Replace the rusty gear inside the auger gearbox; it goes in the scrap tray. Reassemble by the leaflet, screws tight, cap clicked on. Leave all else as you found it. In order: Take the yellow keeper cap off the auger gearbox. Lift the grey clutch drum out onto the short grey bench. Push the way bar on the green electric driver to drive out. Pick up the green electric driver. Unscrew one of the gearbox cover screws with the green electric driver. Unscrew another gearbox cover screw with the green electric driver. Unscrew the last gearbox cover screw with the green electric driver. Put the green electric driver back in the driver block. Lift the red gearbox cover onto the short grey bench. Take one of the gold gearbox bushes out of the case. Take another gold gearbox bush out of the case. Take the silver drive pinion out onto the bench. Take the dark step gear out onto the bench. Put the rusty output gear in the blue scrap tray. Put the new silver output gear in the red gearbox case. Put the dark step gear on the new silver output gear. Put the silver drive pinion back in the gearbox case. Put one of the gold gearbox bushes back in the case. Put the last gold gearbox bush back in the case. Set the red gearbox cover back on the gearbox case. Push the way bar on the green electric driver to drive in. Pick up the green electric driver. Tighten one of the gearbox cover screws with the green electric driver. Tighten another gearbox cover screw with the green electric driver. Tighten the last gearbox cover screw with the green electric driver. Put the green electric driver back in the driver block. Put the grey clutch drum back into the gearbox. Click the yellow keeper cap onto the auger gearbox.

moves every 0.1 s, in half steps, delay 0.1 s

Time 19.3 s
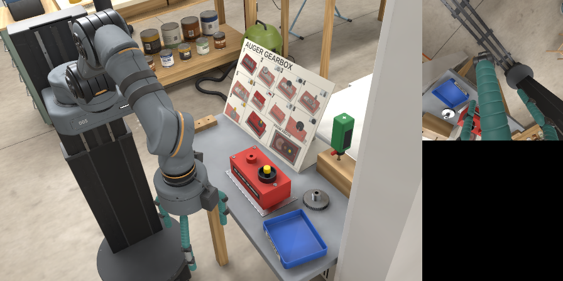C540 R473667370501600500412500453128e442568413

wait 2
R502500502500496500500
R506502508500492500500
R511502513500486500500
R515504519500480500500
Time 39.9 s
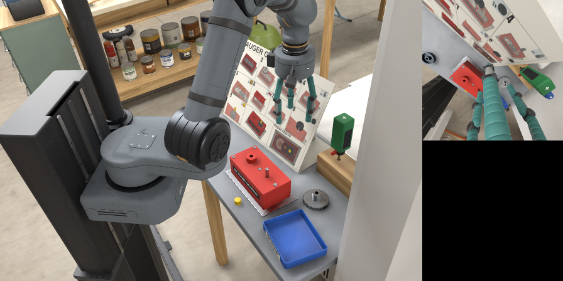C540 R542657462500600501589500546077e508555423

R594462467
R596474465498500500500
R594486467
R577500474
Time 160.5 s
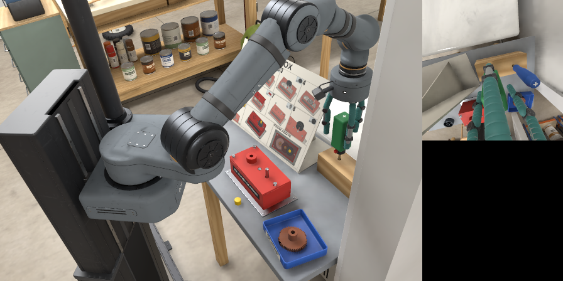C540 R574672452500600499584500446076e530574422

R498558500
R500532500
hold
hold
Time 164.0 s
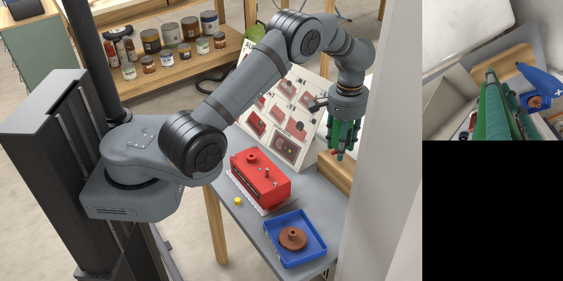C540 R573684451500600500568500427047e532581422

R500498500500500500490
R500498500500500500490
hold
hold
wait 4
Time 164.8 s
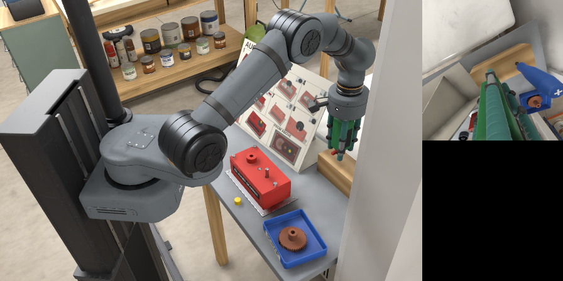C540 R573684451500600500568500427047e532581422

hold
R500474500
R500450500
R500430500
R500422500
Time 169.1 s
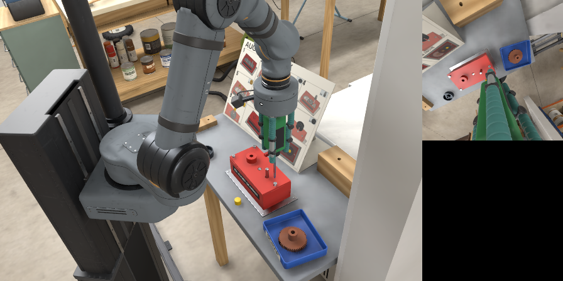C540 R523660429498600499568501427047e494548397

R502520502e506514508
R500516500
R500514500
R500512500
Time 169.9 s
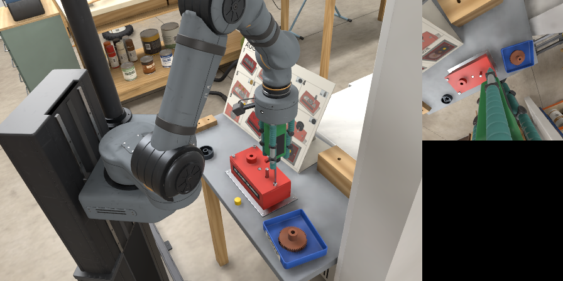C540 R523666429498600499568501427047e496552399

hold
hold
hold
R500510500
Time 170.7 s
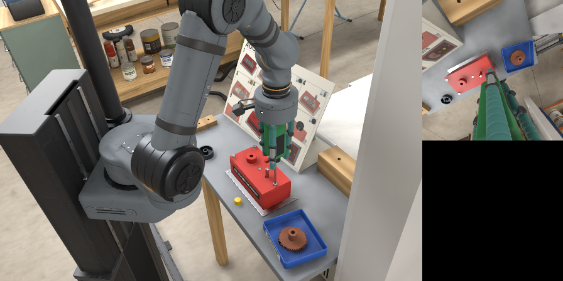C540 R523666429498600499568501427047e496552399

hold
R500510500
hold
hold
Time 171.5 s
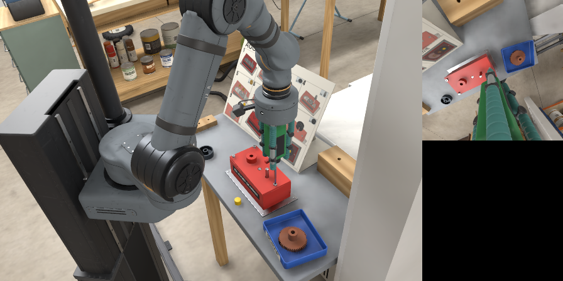C540 R523667429498600499568501427047e496552400

hold
R502510500
hold
R500510500
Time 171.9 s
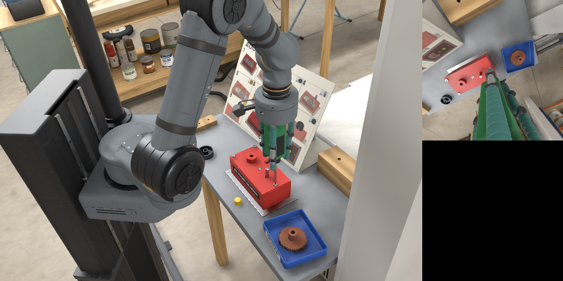C540 R523667429498600499568501427047e496552400

R500510500
hold
hold
hold
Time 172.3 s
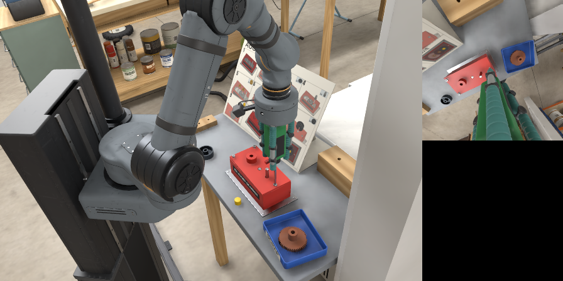C540 R523667429498600499568501427047e496552400

hold
hold
hold
hold
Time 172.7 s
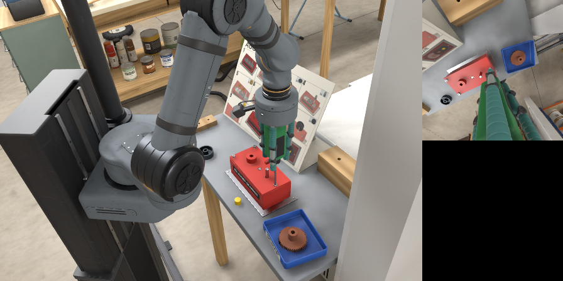C540 R523667429498600499568501427047e496552400

hold
hold
hold
hold
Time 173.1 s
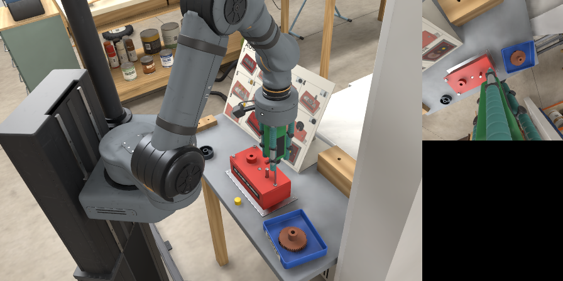C540 R523667429498600499569501427047e496552400

hold
hold
hold
hold
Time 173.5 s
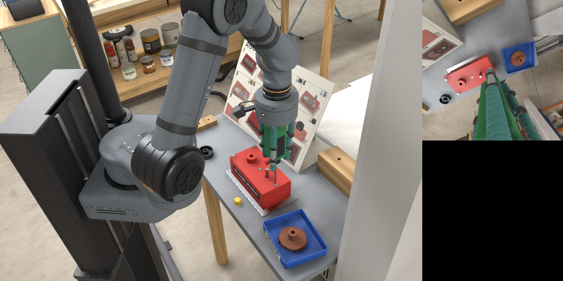C540 R523667429498600499570501429047e496552400

R498508498
R498506498
R498506498498506500500
hold
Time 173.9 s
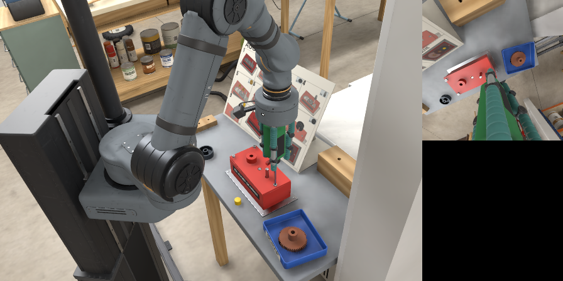C540 R523667429498600499570501428048e496552400

hold
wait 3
R498504498500502500500
R498500498500498500500
R498490498
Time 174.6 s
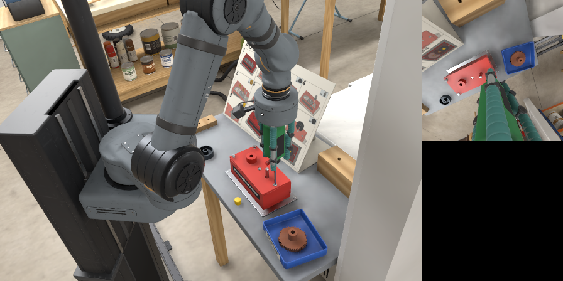C540 R523667429499600499570500428048e496552400

R498480498
R498480498
R500492500
hold
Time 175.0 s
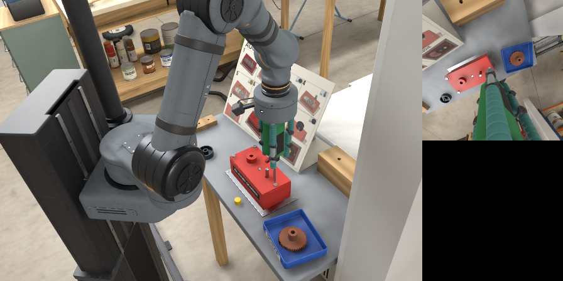C540 R523665429499600499570500429048e495551398

hold
R500498500500498500500
hold
R498484502
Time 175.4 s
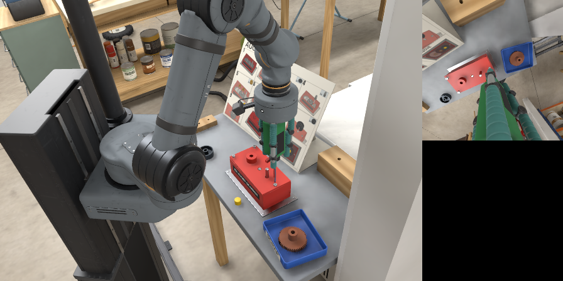C540 R523665429498600499571500429048e495551399

R498462504
R491452511
R477460525500502500500
R462476546
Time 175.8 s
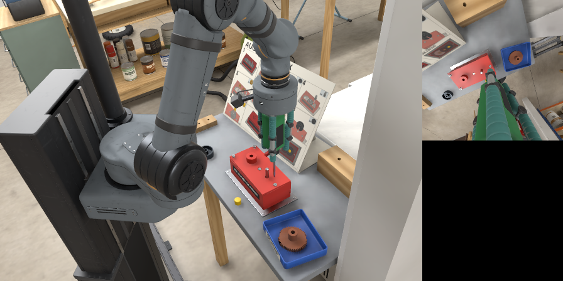C540 R522658430499600499571501429048e492548397

R448490565498502502500
R438498576
R434500578500502500500
R434502578502502500500
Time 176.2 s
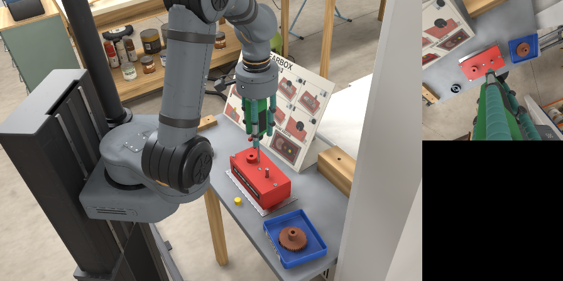C540 R512655443498600498570500428048e489548403

R436506576502502500500
R447512563502502502500
R464520544
R479520521
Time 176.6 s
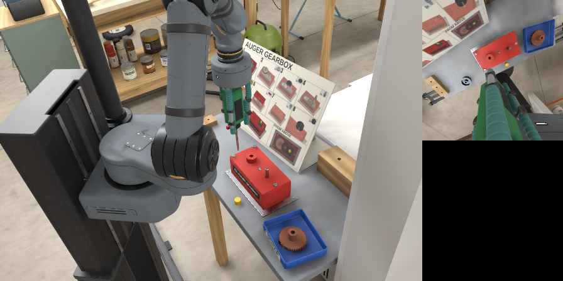C540 R498657458499600498568499427048e486549414

R492510508
R498502502
hold
hold
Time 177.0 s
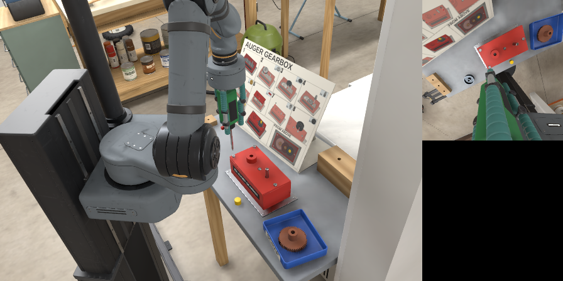C540 R495660461498600499568501427048e486551417

R500498500
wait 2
R500508500500502498500
R500516500
R500520498500500498500
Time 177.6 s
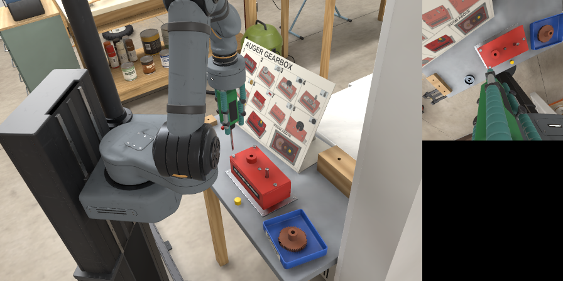C540 R495661462498600499568500427048e485551417

R500518498
R500514498
R500510500
R498510500
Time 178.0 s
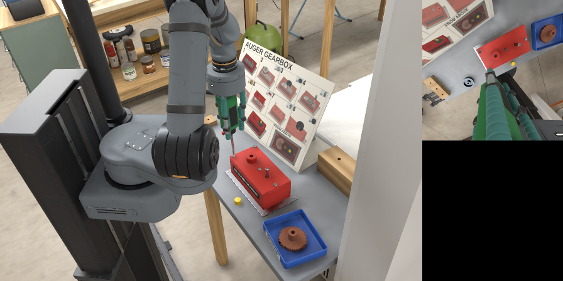C540 R496665461499600499568500427048e486553419

R500508500
hold
R502508500
hold
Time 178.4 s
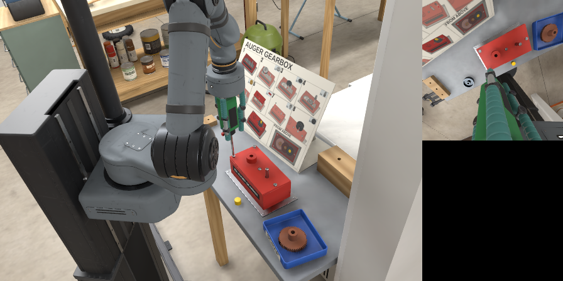C540 R495666461499600499568500427048e486553420

hold
hold
hold
hold
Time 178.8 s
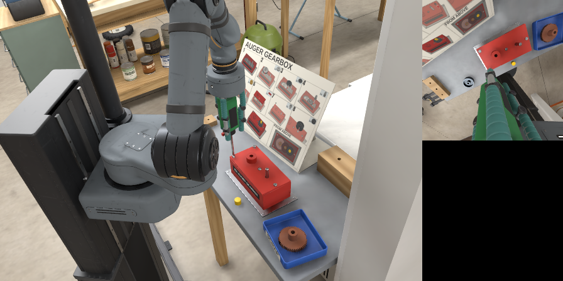C540 R495666462499600499568500427048e486553420

R500508500
hold
R502510498
hold
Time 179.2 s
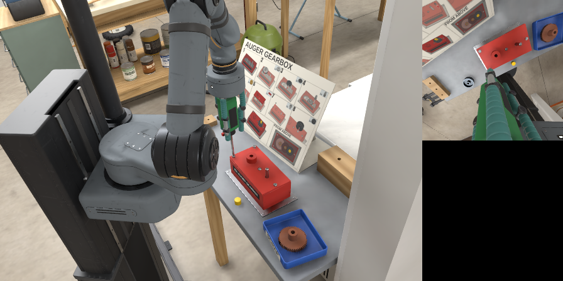C540 R495666462499600499568500427048e486553420

hold
hold
R500510500
hold
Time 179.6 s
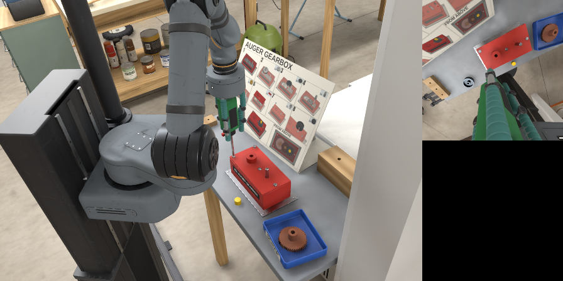C540 R495666461499600499568500427048e486553420

hold
hold
hold
R502510500
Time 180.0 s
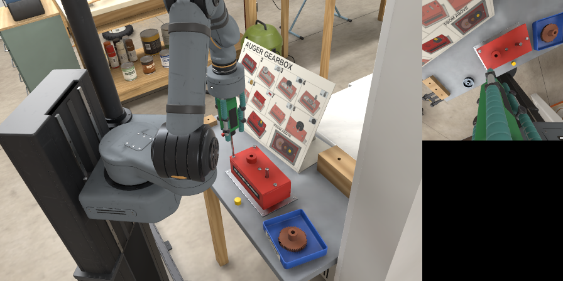C540 R495667462499600499568500427048e486553420

hold
hold
hold
R500510498
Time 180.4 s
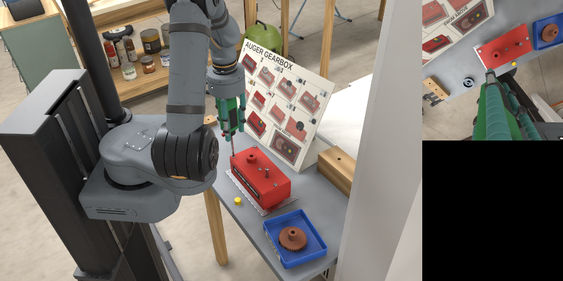C540 R495667462499600499568500427048e486554420

hold
hold
R502510500
hold
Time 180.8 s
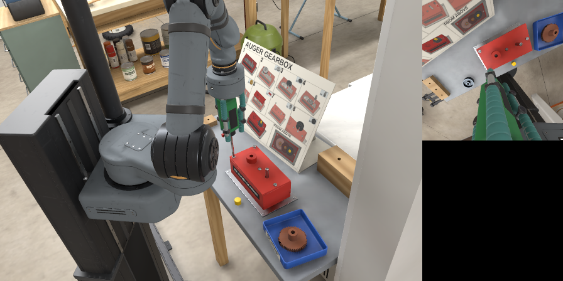C540 R495667461499600499568500427048e486554420

hold
hold
hold
hold
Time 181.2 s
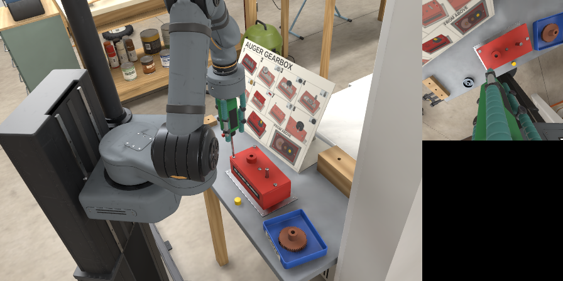C540 R495667462499600499568500427048e486554420

hold
hold
hold
hold
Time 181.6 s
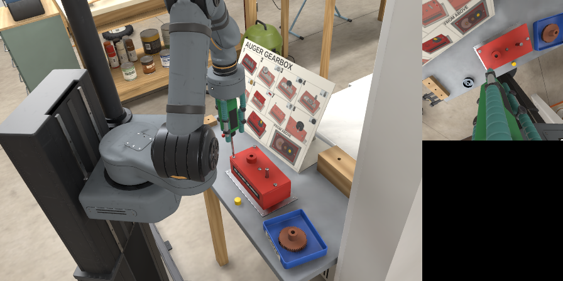C540 R495667461499600499568500427048e486554420

hold
hold
hold
hold
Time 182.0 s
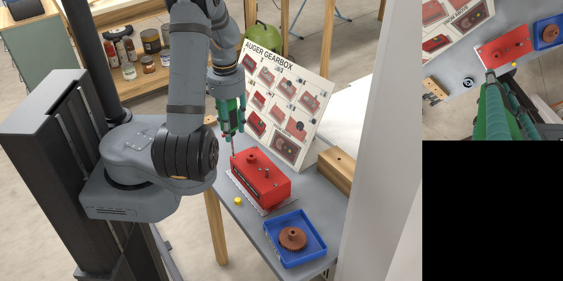C540 R495667462499600499569500427048e486554420

hold
hold
hold
hold
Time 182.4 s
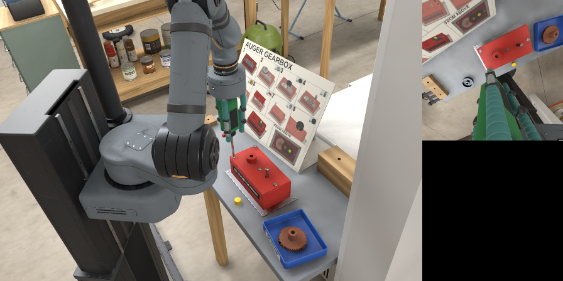C540 R495667462499600499570500428048e486554421

hold
hold
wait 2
R500504498500502500500
R500498498500498500500
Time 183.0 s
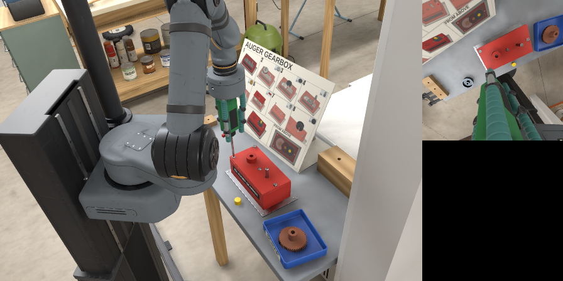C540 R495667462499600499569500428048e486554421

R500488500
R500480500
R500482500
hold
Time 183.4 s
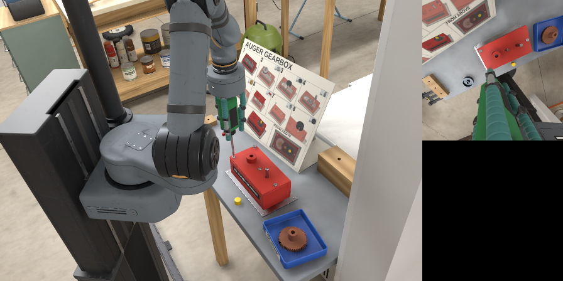C540 R495665461499600499570500429048e486553419

R500498500
hold
R500494500
R508476504
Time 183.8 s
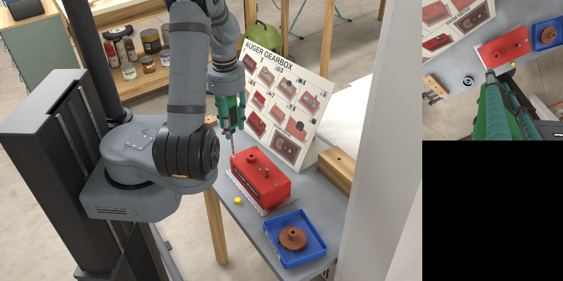C540 R495665461499600499570500429048e486552419

R521458511
R549462525500502500500
R574480538500504500500
R570502536500504500500
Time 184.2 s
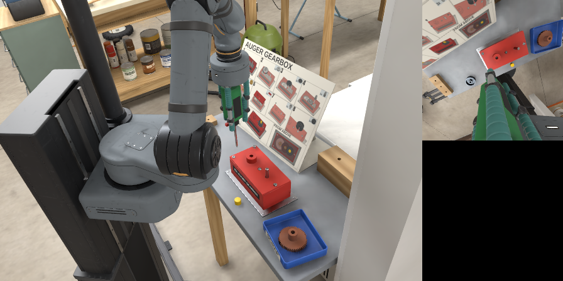C540 R501658464499600499570500428048e488551418

R549516525
R527512513
R510504505
hold
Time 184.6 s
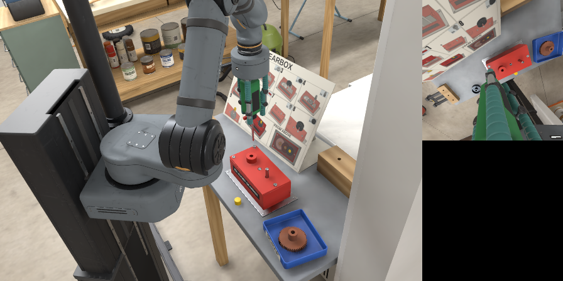C540 R512660470498600499568500427048e495555425

hold
R500500500500502500500
hold
hold
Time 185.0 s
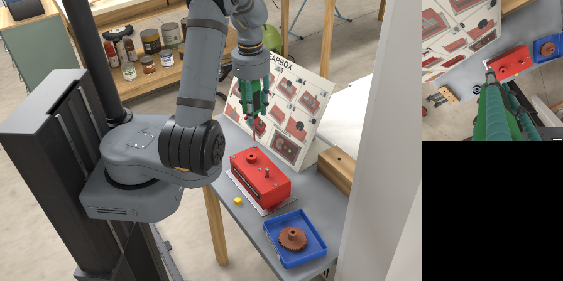C540 R513660470499600499568500427048e495555425

hold
R500508498
R498516498
R498520498
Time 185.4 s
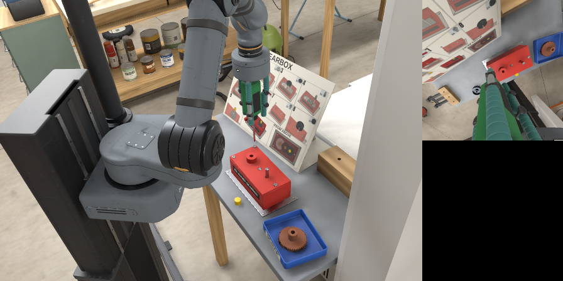C540 R513662470499600499568500426048e495556425

R498516500
R500514500
R500512500
R500510500
